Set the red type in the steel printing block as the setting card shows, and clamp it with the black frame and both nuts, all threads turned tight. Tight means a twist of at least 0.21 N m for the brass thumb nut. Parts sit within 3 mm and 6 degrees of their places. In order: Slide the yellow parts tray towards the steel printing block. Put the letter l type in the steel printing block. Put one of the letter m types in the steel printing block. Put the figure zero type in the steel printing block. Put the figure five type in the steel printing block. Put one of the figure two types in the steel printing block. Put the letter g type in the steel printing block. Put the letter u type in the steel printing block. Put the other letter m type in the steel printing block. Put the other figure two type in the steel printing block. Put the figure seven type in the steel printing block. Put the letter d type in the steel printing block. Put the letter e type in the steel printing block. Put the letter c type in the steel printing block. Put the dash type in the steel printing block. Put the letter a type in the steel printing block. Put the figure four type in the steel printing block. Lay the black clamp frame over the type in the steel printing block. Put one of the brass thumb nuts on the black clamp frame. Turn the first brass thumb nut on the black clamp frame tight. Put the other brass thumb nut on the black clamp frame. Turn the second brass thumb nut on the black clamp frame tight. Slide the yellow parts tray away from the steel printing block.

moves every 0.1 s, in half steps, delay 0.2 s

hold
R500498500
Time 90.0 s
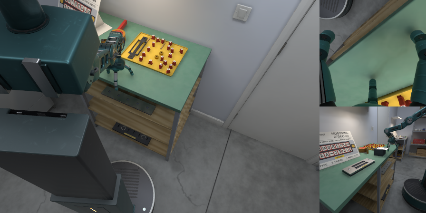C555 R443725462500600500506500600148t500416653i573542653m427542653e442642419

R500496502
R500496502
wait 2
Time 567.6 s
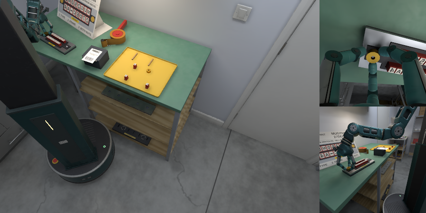C555 R307721557500600500564500423033t500475652i521512652m478513652e331666479

hold
R501500498500490500500
R500500500500482500500
R500500500500486500500
hold
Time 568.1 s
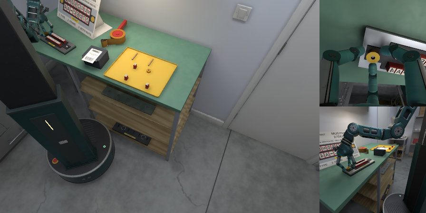C555 R307721557500600500567500426037t500474652i523513652m477513652e332666479

hold
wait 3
R501498498
hold
hold
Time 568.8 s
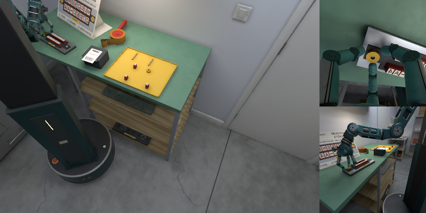C555 R307720557500600500570500429037t500474652i523513652m477513652e332666480

hold
Rt500505500i495497500m504497500
R500502500t500510500i491495500m509495500
Rt500502500i496498499m504498499
Rt500509496i487493494m513493494
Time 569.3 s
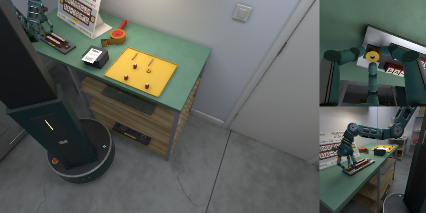C555 R307721557500600500570500429025t500480652i518510653m482511653e332666479

Rt500516492i479488487m521488487
Rt500521489i474485483m526485483
R500498500500504500500
R500498500500514500500m524486484
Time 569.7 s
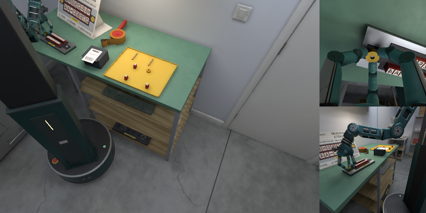C555 R307721557500600500570500429021t500481651i516509651m483510651e332666479

R500498500500520500500i476486484
R500498500500520500500
R498498499500520500500
R500498500500522500500
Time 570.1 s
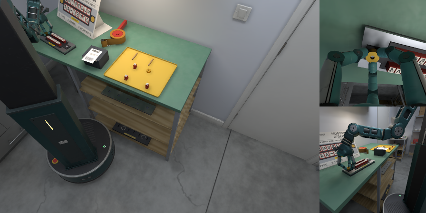C555 R307721557500600500560500420021t500481651i516509651m484510651e331666478

R500498500500518500500
hold
hold
hold
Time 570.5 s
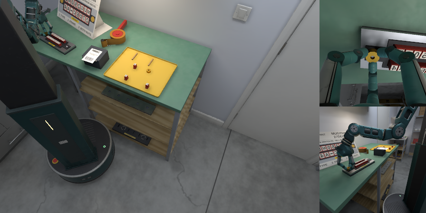C555 R307721557500600500552500415021t500481651i516509651m484510651e331666478

hold
hold
R500496500
hold
hold
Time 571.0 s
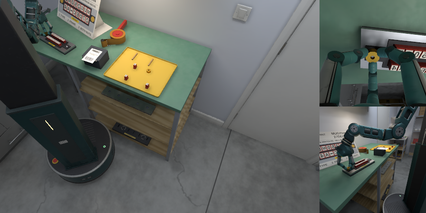C555 R307721557500600500552500415021t500481651i516509651m484510651e331666478

Rt500510495i487492493m513492493
Rt500499500i499500500m501500500
Ri501500500m499500500
Rt500499500i501501500m499501500
R498498499500502500500t500499499i501501499m499501499
Rt500498499i502501499m499501499
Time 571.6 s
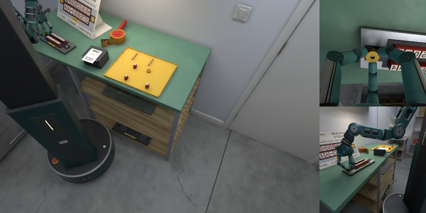C555 R307720557500600500552500414025t500479651i518510652m481511652e331666478

R500500500t500498500
Rm499501500
Rt500499501i502501501m498501501
Rt500498501i503502501m498501501
Rt500498501m498501501
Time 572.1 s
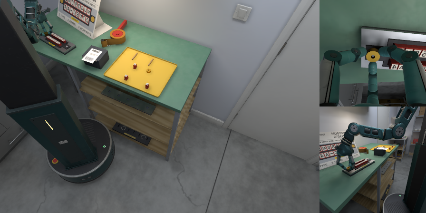C555 R307720557500600500551500414032t500476652i521512652m479512652e331666478

Rt500498501
hold
Rm499501500
hold
R500502500
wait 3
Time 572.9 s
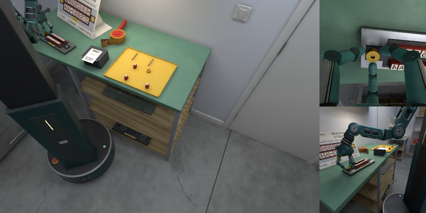C555 R307720557500600500551500414035t500474652i522513652m477513652e331666478

R500500500500480500500t500499500
R500500500500462500500
R500498500500472500500
hold
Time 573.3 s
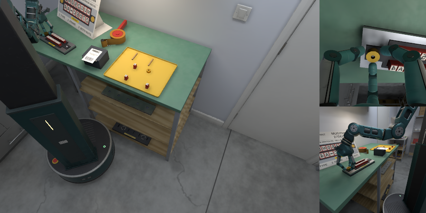C555 R307721557500600500565500424036t500474653i522513652m477513652e331666479

hold
R500500500
Rt500503500i498499500m502499500
Rt500509500i493496500m507496500
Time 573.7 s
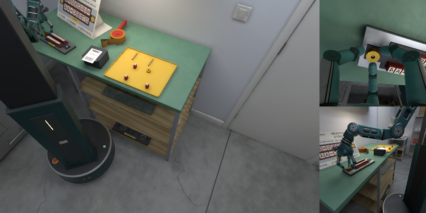C555 R307720557500600500566500425036t500474653i522513652m477513652e332666479

R500502500t500504500i498499500m503499500
Rt500506498i491495497m508495497
Rt500514493i482490490m518490490
Rt500521489i474485483m526485483
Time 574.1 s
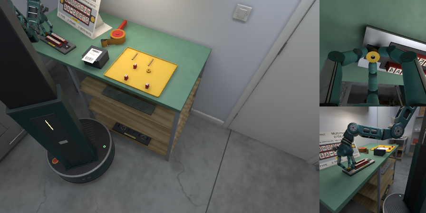C555 R307721557500600500566500425026t500480652i518511652m482511652e332666479

R500500500500502500500t500521489i474485483m526485483
R500498500500510500500
R500498500500518500500
R500498500500524500500
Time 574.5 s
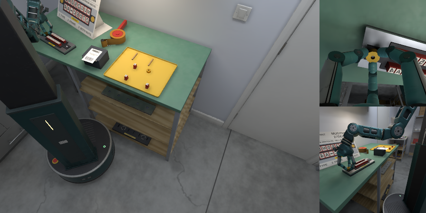C555 R307721557500600500563500423021t500482651i516509651m483510651e331666479

R500498500502526501500
R500498500502526501500
R500498500500522500500
R500498500500514500500
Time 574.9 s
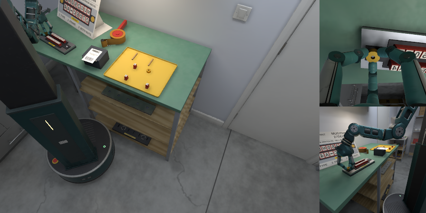C555 R307721557500600500548500412021t500482651i516509651m484510651e331667477

hold
hold
hold
hold
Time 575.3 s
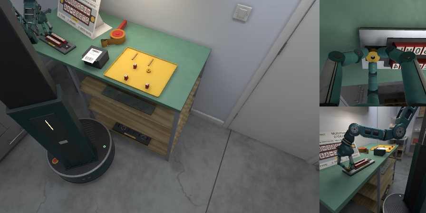C555 R307721557500600500544500410021t500482651i516509651m484510651e331667477

hold
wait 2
Rt500510495i487492493m513492493
R500496500t500499500i499500500m501500500
Ri501500500m499500500
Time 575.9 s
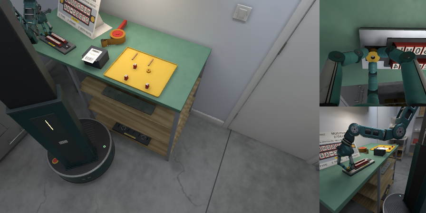C555 R307721557500600500543500410022t500481651i517510651m483510651e331667477

Rt500499500i501501500m499501500
Rt500499499i501501499m499501499
Rt500498499i502501499m499501499
Rt500498500m498501500
hold
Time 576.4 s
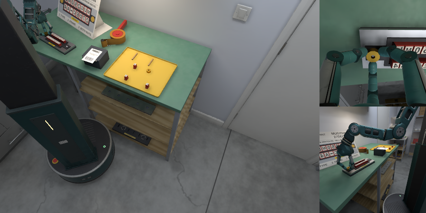C555 R307720557500600500543500410030t500477651i520512651m480512651e330667477

Rt500497501i502501501
Rt500497501i502501501m498501501
Ri502501501
hold
Rt500499500
hold
hold
R500502500
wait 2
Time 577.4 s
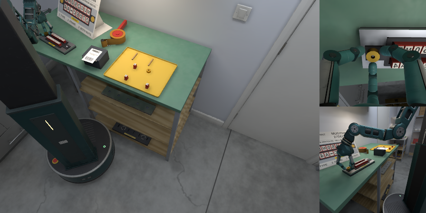C555 R307720557500600500543500410035t500474652i522513652m478513652e330667477

hold
R500498500500492500500t500497500i503502500m497502500
R500496500500484500500
R500496500500482500500
R500496500500482500500
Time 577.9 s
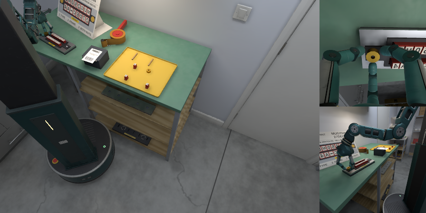C555 R307720557500600500547500412038t500472652i523513652m477513652e331667477

R500496500500480500500
R500498500500480500500
R500498500500480500500
R500496500500480500500
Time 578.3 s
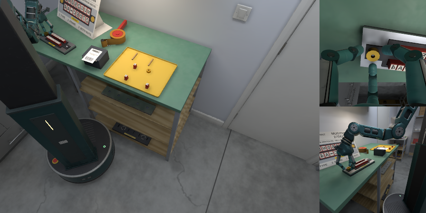C555 R307720557500600500561500420041t500471652i525514652m475514652e331666478

R500496500498478499500
R500496500498478499500
R500496500499480502500
R502496501499478502500
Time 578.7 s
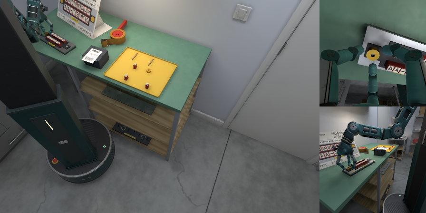C555 R307719557500600500571500430041t500471652i525514652m475514652e332665480

R500496500500470500500
R500494500500458500500
R500490500500440500500
R500482500500428500500
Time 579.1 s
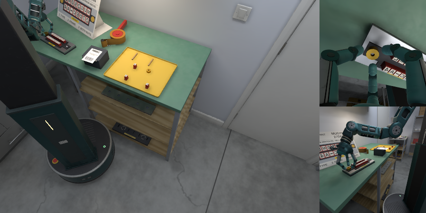C555 R307718557500600500584500446041t500471652i525514652m475514652e332664483

R500456500500440500500
R499430502498460499500
R499426502498480499500
R501438498
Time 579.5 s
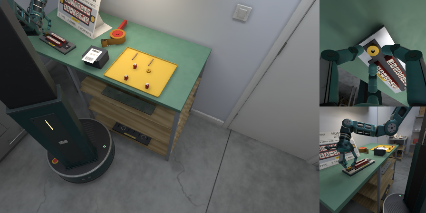C555 R307711557500600501599500489041t500471652i525514652m475514652e333660490

R501464498
hold
hold
hold
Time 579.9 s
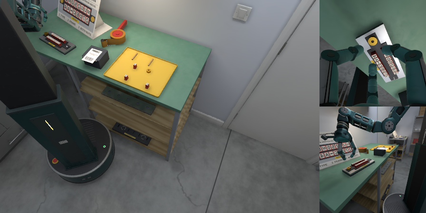C555 R307700557500600500600500495041t500471652i525514652m475514652e332658492

B499500500
B494500497
B485500492
R503496497 B475500489
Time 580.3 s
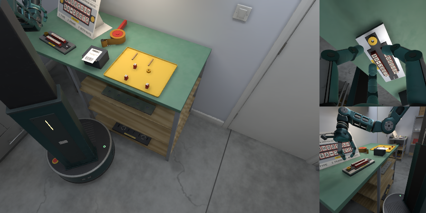C555 R307700557500600500600499494041t500471652i525514652m475514652e333658492

B464500489
B455500486
R501496492 B447500482
B442500477
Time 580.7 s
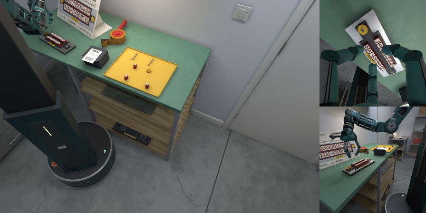C555 R322700545500600499599499486041t500471652i525514652m475514652e343658478

R501500498 B438500472
B435500469
B434500467
R500498498 B436500465
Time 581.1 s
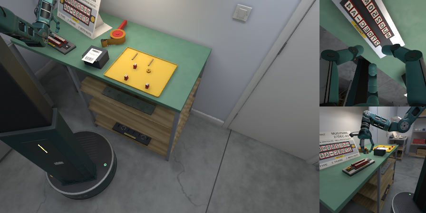C555 R339700523500600500598499478041t500471652i525514652m475514652e355658452

B439500465
B444500467
B451499470
B459499475
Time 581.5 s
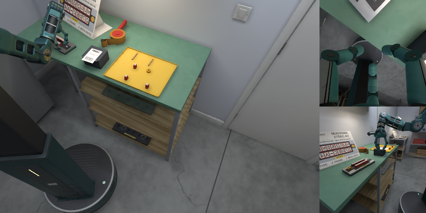C555 R357700496500600500595500468041t500471652i525514652m475514652e365658425

B467499478
B477499483
R498502504 B488499490
B500499492
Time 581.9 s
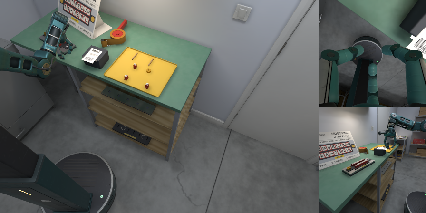C555 R366700479500600500592500462041t500471652i525514652m475514652e370658409

B513498486
B526498475
R504506510 B538498465
B548497455
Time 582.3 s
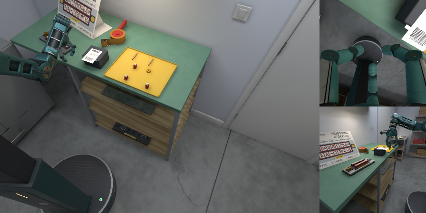C555 R373699480501600500590500457041t500471652i525514652m475514652e373658413

R504504506 B555496445
B560496440
B561496439
B559496440
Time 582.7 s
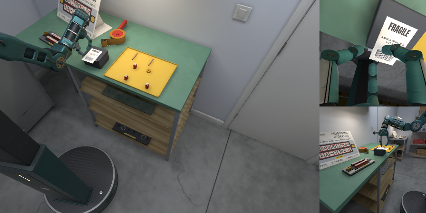C555 R401700501500600500581499442041t500471652i525514652m475514652e388658433

R502498498 B554496444
B547497453
B537498464
B525499477
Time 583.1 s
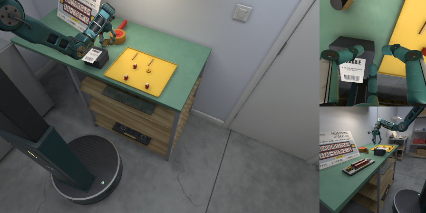C555 R429700515500600499571499429041t500471652i525514652m475514652e407658450

B512499491
R491496495
hold
hold
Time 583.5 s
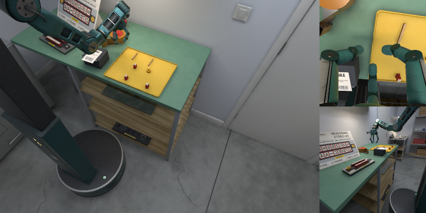C555 R440700520500600499567500425041t500471652i525514652m475514652e412658455

hold
hold
R503502503
hold
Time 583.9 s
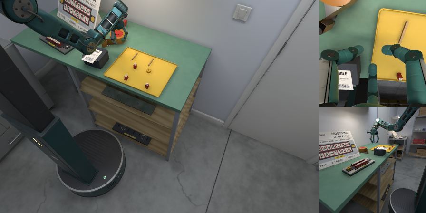C555 R439700519500600499567500425041t500471652i525514652m475514652e412658455

hold
R522500480500514500500 B500500500
R554502462498528501500
R577504446496540502500
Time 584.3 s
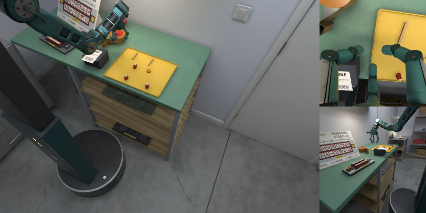C555 R440700518500600499566500425041t500471652i525514652m475514652e412659454

R592506436496550500500
R597506427497556499500
R595506426499558498500
R592510425500558496500
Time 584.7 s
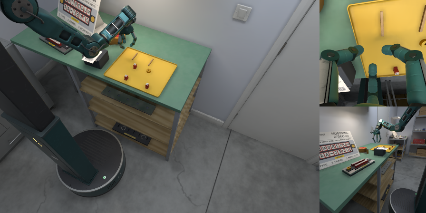C555 R460701504499600497532498405041t500471652i525514652m475514652e418659447

R590516426500560496500
R585528428500564496500
R576542434503566497500
R551550455503550497500
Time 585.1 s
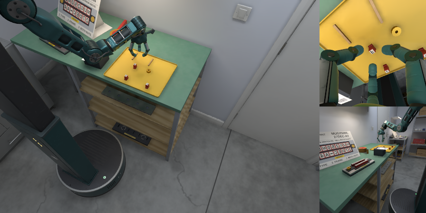C555 R478704489499600498492498400041t500471652i525514652m475514652e422660439

R522550480501528497500
R505532496501512497500
hold
hold
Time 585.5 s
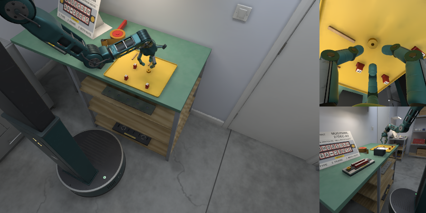C555 R487714481500600500461500408041t500471652i525514652m475514652e421662435

hold
R502522499
R502542499498500501500
R501542502
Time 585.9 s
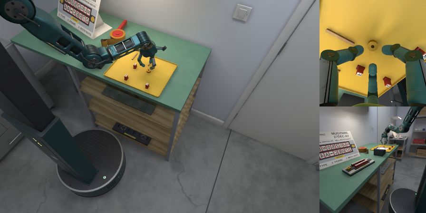C555 R487716481500600500460500408041t500471652i525514652m475514652e421662435

R501536502
R500528500
R500520500
R500512500
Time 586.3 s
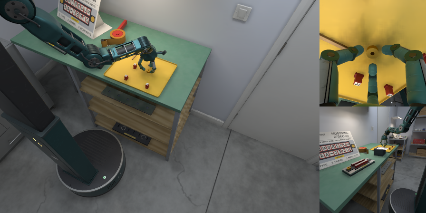C555 R488725481500600499460499408041t500471652i525514652m475514652e422661436

hold
hold
Rt500505500i496498500m504498500
Rt500510500i491495500m509495500
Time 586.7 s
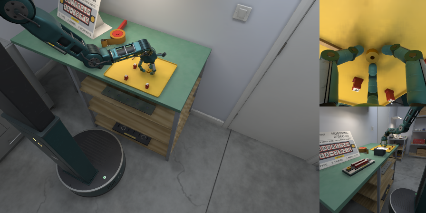C555 R488726481500600500460500408041t500471652i525514652m475514652e422661436

Rt500502499i497498499m503498499
Rt500505498i493496497m509495497
Rt500507498i492495497m510494496
hold
